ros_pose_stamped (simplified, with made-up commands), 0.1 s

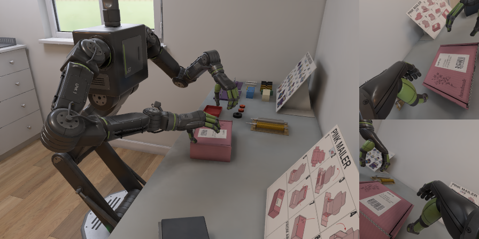R 439 -112 133, 48 43 -76, 74 28 62, 77, tips 13 -11 121, 21 80 126, 4 80 125, -12 81 122, -28 83 109. L 453 142 142, 3 -10 -99, -84 53 -8, 51, tips 15 -13 124, 21 -80 125, 4 -80 125, -13 -80 121, -27 -82 110. Base. Camera 617 -973 590, -29 86 -42, 95 31 -1
right_pose: {position: {x: 0.4386, y: -0.1118, z: 0.1331}, orientation: {x: 0.503, y: 0.793, z: 0.330, w: 0.093}}
right_gripper: {position: 0.0765}
right_thumb: {thumb_x: 0.0134, thumb_y: -0.0114, thumb_z: 0.1214}
right_index: {index_x: 0.0211, index_y: 0.0803, index_z: 0.1255}
right_middle: {middle_x: 0.0042, middle_y: 0.0800, middle_z: 0.1252}
right_ring: {ring_x: -0.0122, ring_y: 0.0810, ring_z: 0.1218}
right_little: {little_x: -0.0279, little_y: 0.0829, little_z: 0.1089}
left_pose: {position: {x: 0.4535, y: 0.1421, z: 0.1424}, orientation: {x: 0.480, y: -0.876, z: 0.053, w: 0.011}}
left_gripper: {position: 0.0515}
left_thumb: {thumb_x: 0.0147, thumb_y: -0.0135, thumb_z: 0.1244}
left_index: {index_x: 0.0206, index_y: -0.0799, index_z: 0.1254}
left_middle: {middle_x: 0.0038, middle_y: -0.0799, middle_z: 0.1254}
left_ring: {ring_x: -0.0125, ring_y: -0.0802, ring_z: 0.1212}
left_little: {little_x: -0.0275, little_y: -0.0825, little_z: 0.1096}
base: {forward: 0.0000, left: 0.0000, turn_left: 0.000}

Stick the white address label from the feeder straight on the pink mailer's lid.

right_pose: {position: {x: 0.4401, y: -0.1510, z: 0.1491}, orientation: {x: 0.494, y: 0.801, z: 0.323, w: 0.105}}
right_gripper: {position: 0.0568}
right_thumb: {thumb_x: 0.0144, thumb_y: 0.0103, thumb_z: 0.1240}
right_index: {index_x: 0.0211, index_y: 0.0804, index_z: 0.1255}
right_middle: {middle_x: 0.0043, middle_y: 0.0801, middle_z: 0.1251}
right_ring: {ring_x: -0.0122, ring_y: 0.0812, ring_z: 0.1218}
right_little: {little_x: -0.0279, little_y: 0.0823, little_z: 0.1092}
left_pose: {position: {x: 0.4344, y: 0.2016, z: 0.1537}, orientation: {x: 0.512, y: -0.853, z: 0.097, w: 0.006}}
left_thumb: {thumb_x: 0.0149, thumb_y: -0.0140, thumb_z: 0.1242}
left_index: {index_x: 0.0208, index_y: -0.0796, index_z: 0.1255}
left_middle: {middle_x: 0.0039, middle_y: -0.0801, middle_z: 0.1255}
left_ring: {ring_x: -0.0126, ring_y: -0.0807, ring_z: 0.1211}
left_little: {little_x: -0.0275, little_y: -0.0830, little_z: 0.1095}
base: {forward: 0.0001, left: -0.0001, turn_left: 0.000}
